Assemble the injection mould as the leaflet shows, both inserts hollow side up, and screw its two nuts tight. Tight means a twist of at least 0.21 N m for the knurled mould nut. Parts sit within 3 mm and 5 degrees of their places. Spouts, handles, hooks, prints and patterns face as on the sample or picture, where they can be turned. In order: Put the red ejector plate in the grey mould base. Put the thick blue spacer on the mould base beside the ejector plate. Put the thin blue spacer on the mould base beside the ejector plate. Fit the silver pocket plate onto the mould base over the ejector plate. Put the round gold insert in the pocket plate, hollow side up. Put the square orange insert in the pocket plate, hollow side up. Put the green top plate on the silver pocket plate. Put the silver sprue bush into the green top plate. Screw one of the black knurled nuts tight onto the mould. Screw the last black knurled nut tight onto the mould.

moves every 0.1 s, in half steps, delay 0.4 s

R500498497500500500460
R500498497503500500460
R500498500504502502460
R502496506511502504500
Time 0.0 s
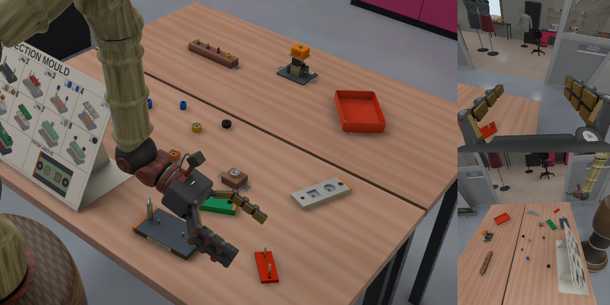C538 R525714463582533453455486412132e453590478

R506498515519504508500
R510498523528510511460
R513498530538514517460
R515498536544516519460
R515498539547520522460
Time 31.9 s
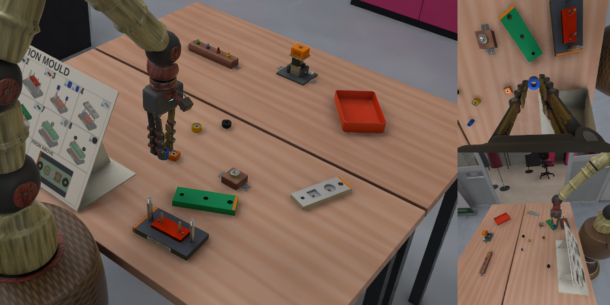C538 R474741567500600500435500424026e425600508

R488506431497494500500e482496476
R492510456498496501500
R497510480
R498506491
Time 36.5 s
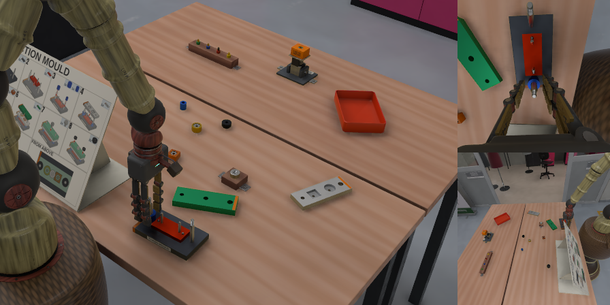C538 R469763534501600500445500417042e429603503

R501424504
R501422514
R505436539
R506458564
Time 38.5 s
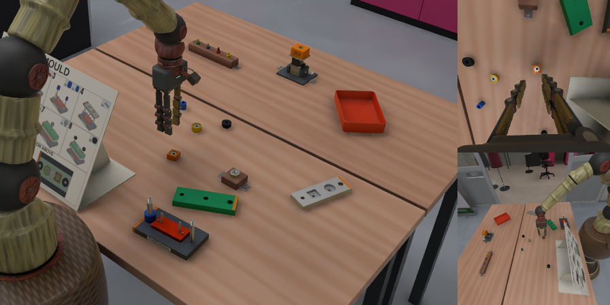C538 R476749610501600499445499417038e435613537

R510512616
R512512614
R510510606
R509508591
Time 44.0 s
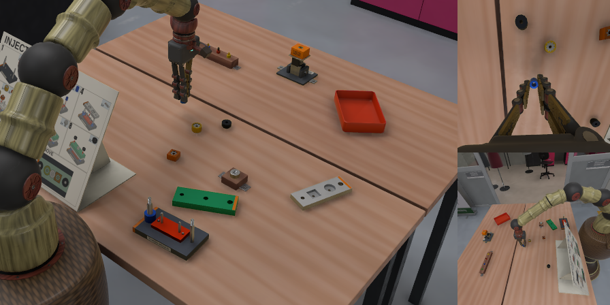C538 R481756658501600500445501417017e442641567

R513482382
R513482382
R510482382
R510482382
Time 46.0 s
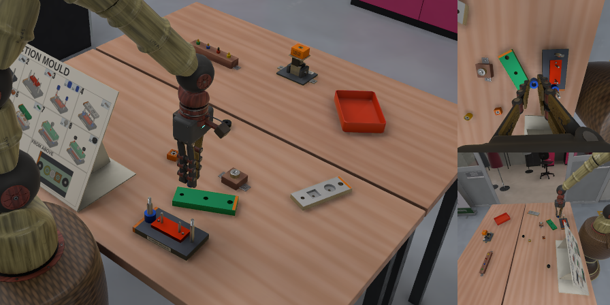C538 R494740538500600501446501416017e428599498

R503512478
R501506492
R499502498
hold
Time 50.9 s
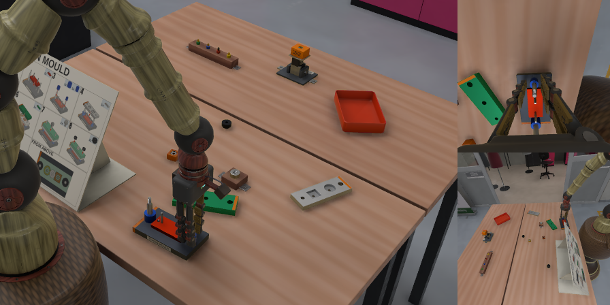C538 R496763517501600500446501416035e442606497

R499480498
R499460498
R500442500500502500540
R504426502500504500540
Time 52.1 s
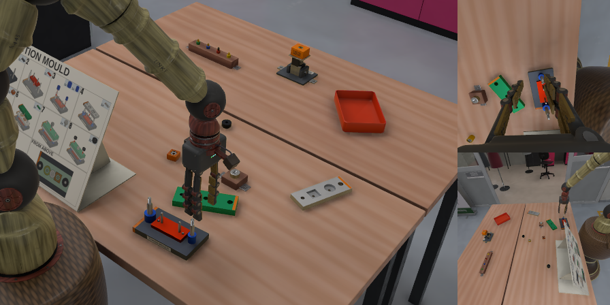C538 R503743521501600500431501428054e432600494

R591514556500568497500
R592516558500566497500
R594516557502566499500
R595518558502566499500
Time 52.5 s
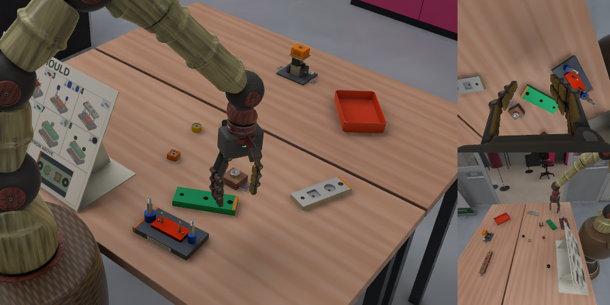C538 R523744533500600500406500466079e447606501

R594518557500566497500
R592516558500566497500
R592516558502566496500
R592516558502566496500
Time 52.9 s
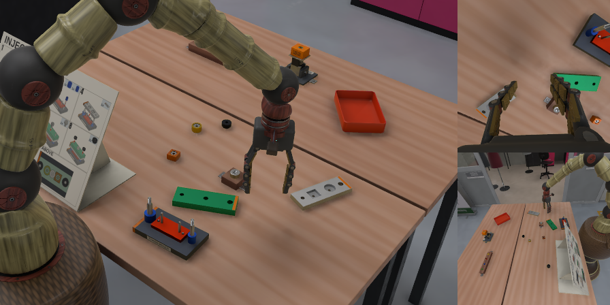C538 R542748546499600500401499513079e463615510

R591516556500564497500
R582514551500558497500
R567512542500548497500
R545506529500534497500
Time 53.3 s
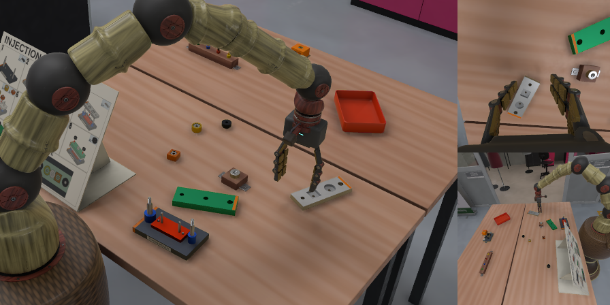C538 R561752558499600500417500556079e477628518

R525500516502520499500
hold
hold
R499496498500500497500
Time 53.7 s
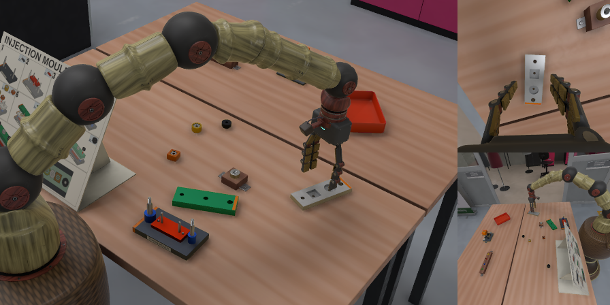C538 R577755568499600499445500583079e489644524

hold
hold
hold
hold
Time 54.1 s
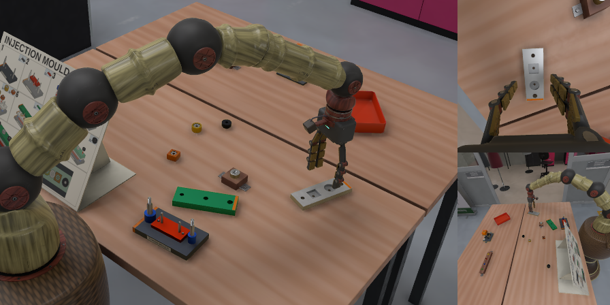C538 R579755569499600500450500586079e491648526

R494496499
R494494499
hold
R497496500
hold
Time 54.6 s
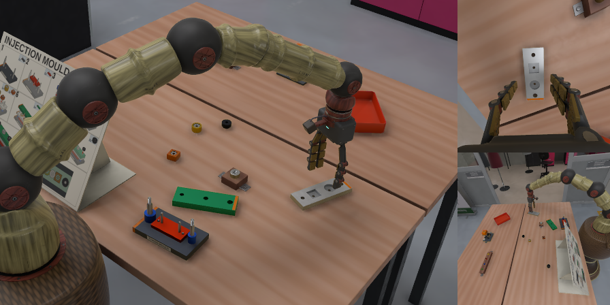C538 R580756569500600500450500586079e491648526

hold
hold
hold
hold
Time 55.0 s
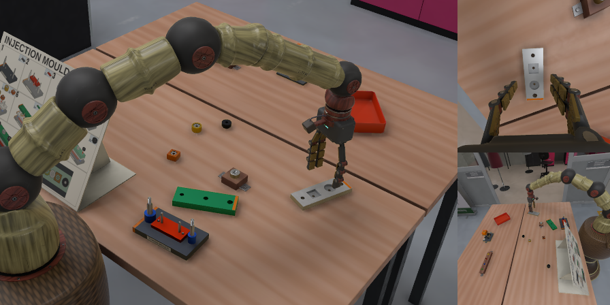C538 R579755569500600500450500586079e491647526

R496506498
R496518498
R496536498500498500500
R497548500
R497550500
R496540501
R497522500
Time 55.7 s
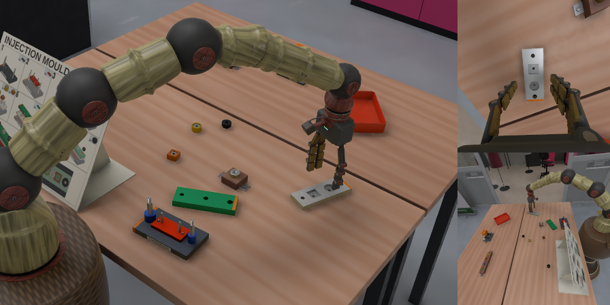C538 R579757569500600500450500586079e491648526

R496508498
hold
R497498500
R498498501500500500460
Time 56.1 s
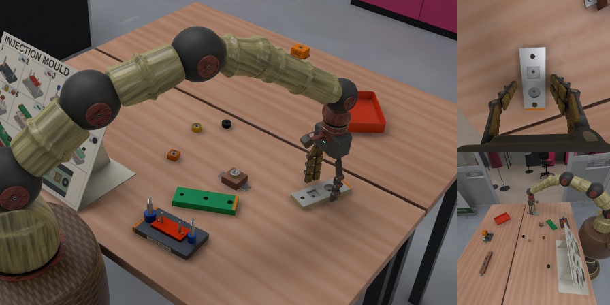C538 R579768569500600500449500586079e493653527

R498498501500500500460
R499496498500500500460
hold
R496496498500500500460
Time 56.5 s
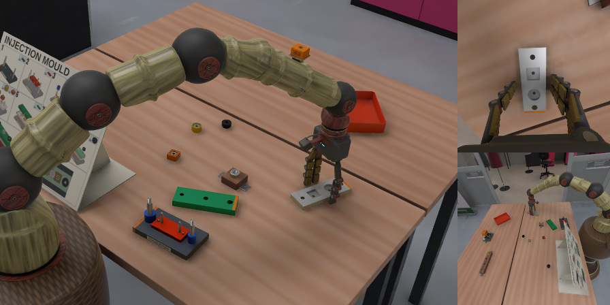C538 R579769569500600500449500586079e494654527

R497496500500500500460
R497496500500500500460
R497496500500500500490
R497496500500500500490
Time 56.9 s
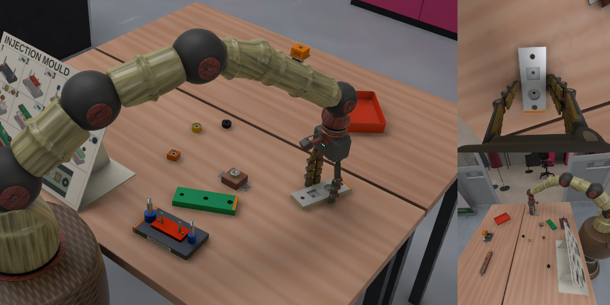C538 R579769569500600500449500586065e494654527

R497496500500500500490
hold
hold
hold
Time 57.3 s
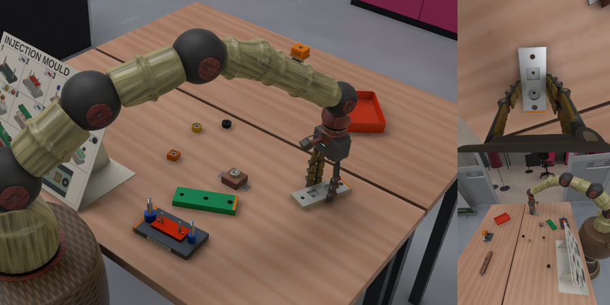C538 R579769569500600500449500586056e494654527

hold
R496492498
R496486498
R495470496500498500500
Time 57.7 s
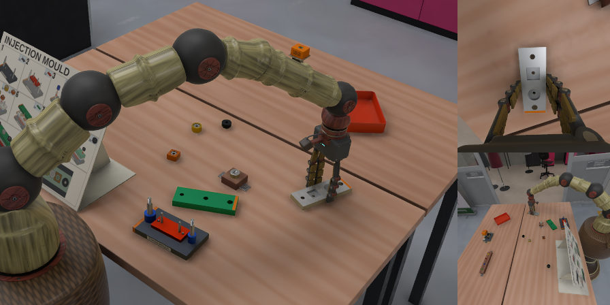C538 R579769569500600500449500586056e494654527

R489456496502494499500
R474442489502484499500
R453438481500472500500
R430442471500458500500
R410452465498446501500
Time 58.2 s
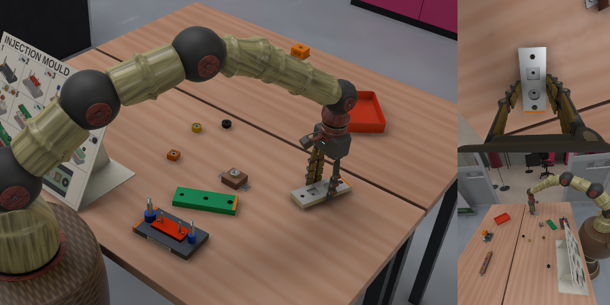C538 R579766569500600500448500585056e493653527

R398462459500438503500
R396466459500436503500
R396470456500434503500
R393472456498434501500
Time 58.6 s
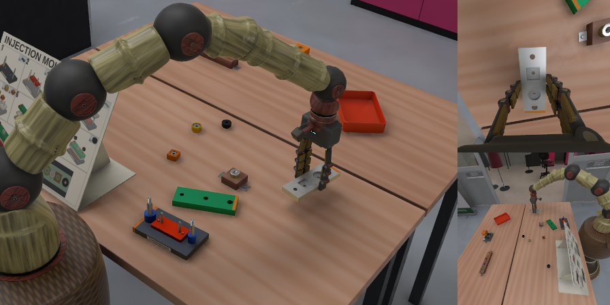C538 R570757566501600501433500575056e485639523

R393470456500434503500
R393470456500434503500
R396470456500434503500
R393472456498434501500
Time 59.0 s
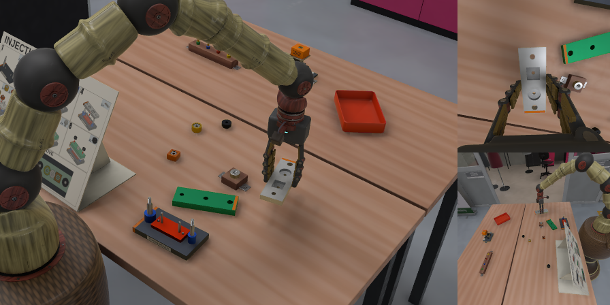C538 R550750557501600501408500538056e471623517

R393474456498434501500
R393478456500434503500
R393484456500432503500
R396490456500432503500
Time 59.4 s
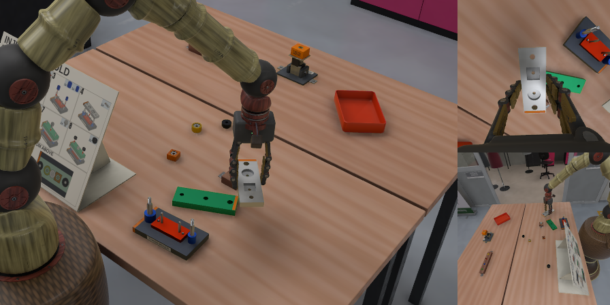C538 R528745548501600501400501492056e455611509

R403498458500438503500
R414502463500446503500
R437508473498460501500
R458512482498474501500
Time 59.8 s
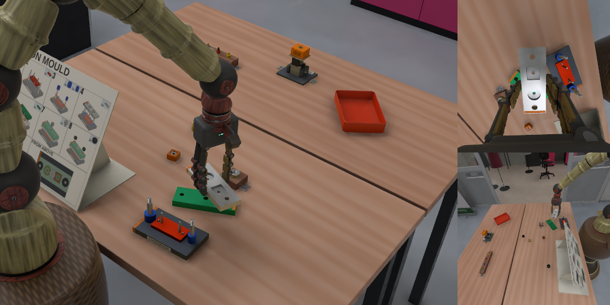C538 R507742539501600501415501448056e437603501

R480512490500488503500
R494506495501496502500
hold
R499496498
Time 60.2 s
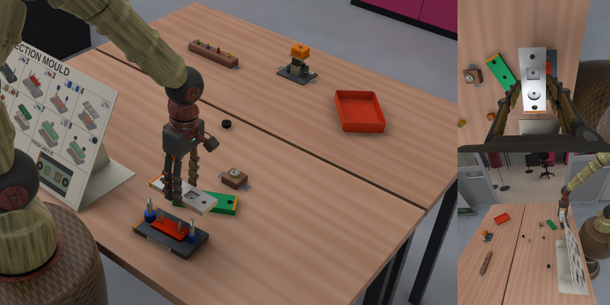C538 R488743532501600500443500418056e425600495

hold
R499496498
hold
hold
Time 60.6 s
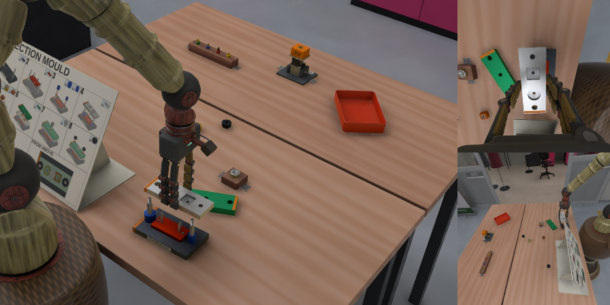C538 R487745531500600500446500416056e425600495

R500496497
R502496496
hold
hold
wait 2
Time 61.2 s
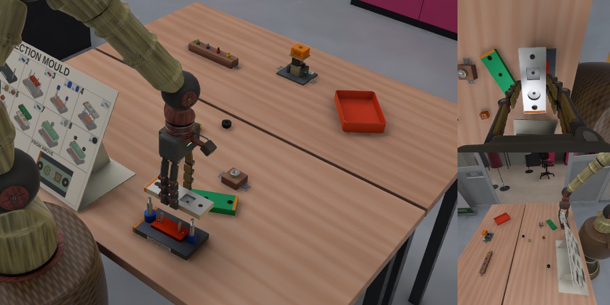C538 R487745531500600500445500416056e425600495

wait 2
R495498494
R491498489
R484498479500500497500
R479496473
R477500473500500497500
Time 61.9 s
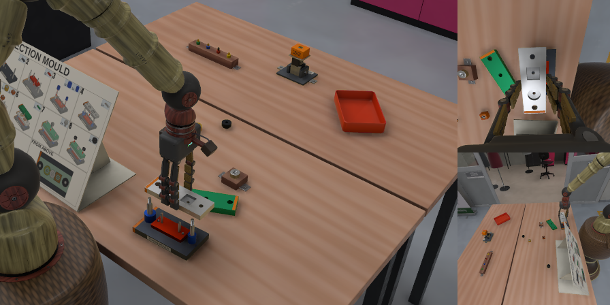C538 R487745531500600500445500416056e425600495

R484502479
R491512489
R499518496
R499522498
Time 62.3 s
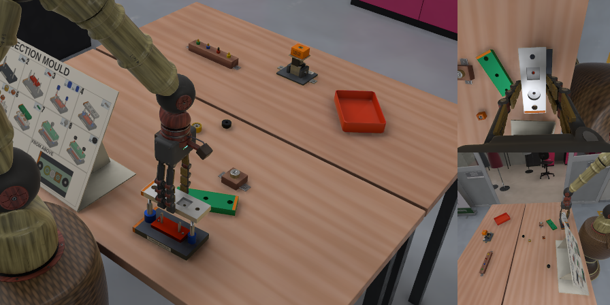C538 R484746528501600500445501416056e422599493

R498522497
R498526497
R498532497
R499534498
